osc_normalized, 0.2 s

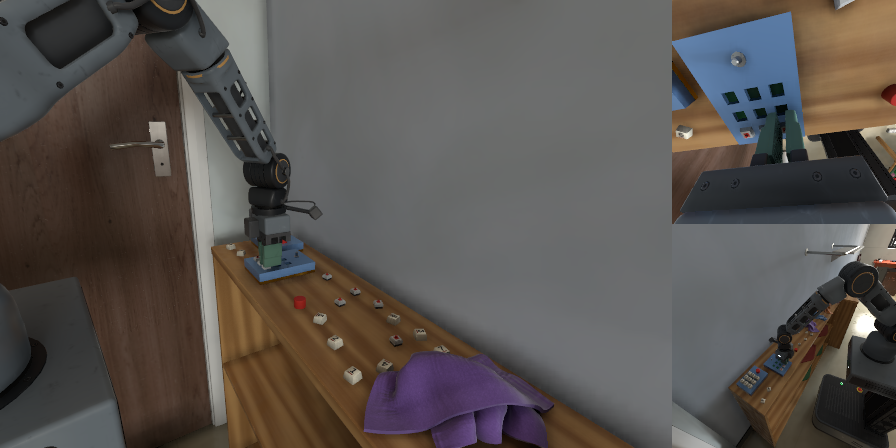R 501 206 44, 0 0 -100, -14 -99 0, 9. Base. Camera 164 -386 318, 64 72 -28, 75 -66 2

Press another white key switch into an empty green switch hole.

[0.000, 0.000, 0.000, 0.000, 0.000, 0.000, 0.79, 0.000, 0.000, 0.000]
